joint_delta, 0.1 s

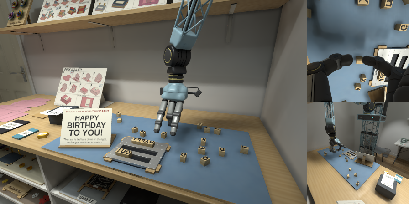R joints 33 71 28 103 -61 33 -133, 619 -107 73, -14 2 -99, -98 17 14, 20, tips 0 -23 158, 30 124 157, 0 20 160, -30 124 157. Torso joints 805. Camera 16 -167 374, 92 22 -31, 23 -97 -3

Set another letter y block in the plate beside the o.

R540520518435526540425501t500500500i500499501m500500500r500500500
